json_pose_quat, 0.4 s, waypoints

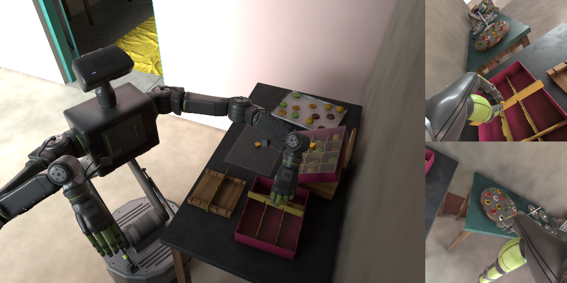R 423 -250 238, 0 0 -100, 100 0 0, 96, tips 15 -12 123, 21 106 124, 4 106 125, -13 107 122, -28 104 102. L 620 267 110, -1 -9 -100, -44 89 -7, 0, tips 14 -40 124, 23 -53 125, 6 -54 125, -10 -43 55, -22 -42 51. Base. Camera 990 -346 1053, -54 48 -69, 67 74 -2
{"right": {"position": [0.423, -0.250, 0.238], "rotation": [0.001, -0.707, -0.707, 0.000], "gripper": 0.096, "thumb": [0.015, -0.012, 0.123], "index": [0.021, 0.106, 0.124], "middle": [0.004, 0.106, 0.125], "ring": [-0.013, 0.107, 0.122], "little": [-0.028, 0.104, 0.102]}, "left": {"position": [0.620, 0.267, 0.110], "rotation": [0.015, 0.228, -0.973, 0.042], "gripper": 0.000, "thumb": [0.014, -0.040, 0.124], "index": [0.023, -0.053, 0.125], "middle": [0.006, -0.054, 0.125], "ring": [-0.010, -0.043, 0.055], "little": [-0.022, -0.042, 0.051]}, "base": [0.000, 0.000, 0.000]}

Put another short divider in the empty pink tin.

{"right": {"position": [0.424, -0.250, 0.238]}, "left": {"position": [0.622, 0.266, 0.103], "rotation": [0.004, 0.234, -0.971, 0.035], "thumb": [0.016, -0.051, 0.120], "index": [0.022, -0.047, 0.123], "middle": [0.006, -0.050, 0.123], "ring": [-0.011, -0.044, 0.055], "little": [-0.021, -0.041, 0.051]}}
